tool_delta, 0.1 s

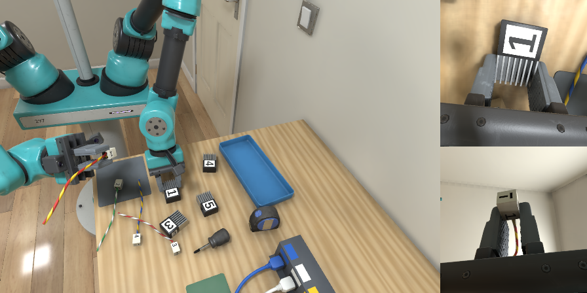R -213 406 368, 92 -34 -21, -18 -83 53, 17. L -112 632 484, 11 95 -29, -94 1 -34, 39. Camera 652, 4 70 71, 100 -5 0

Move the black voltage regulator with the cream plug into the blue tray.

R497500504499499500483 L501500496500500500462
